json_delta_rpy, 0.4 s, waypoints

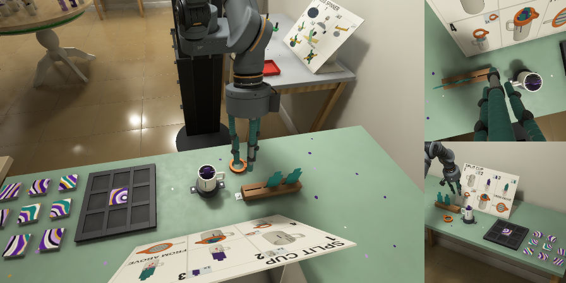R 726 13 977, 37 0 -93, 47 -86 19, 37. Camera 1018 -137 1427, -63 12 -76, 19 98 0

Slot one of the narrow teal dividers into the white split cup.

{"arm": {"position": {"x": 21.2, "y": 85.3, "z": -10.8}, "rotation": {"roll": 0.2, "pitch": -0.2, "yaw": 0.0}}}
